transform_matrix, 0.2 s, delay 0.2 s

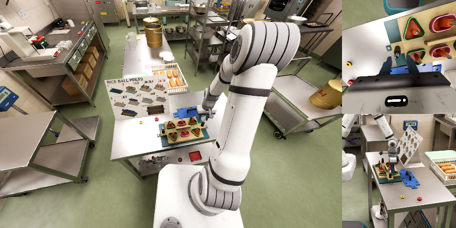R 478 -40 93, 1 0 -100, -10 99 0, 40. Camera -1 154 735, 62 3 -78, 5 -100 0
matrix: -0.995 -0.102 0.005 0.478 -0.102 0.995 -0.003 -0.040 -0.005 -0.004 -1.000 0.093; gripper: 0.040

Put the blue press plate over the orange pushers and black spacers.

matrix: -0.978 0.210 0.001 0.507 0.210 0.978 -0.005 -0.029 -0.002 -0.004 -1.000 0.092
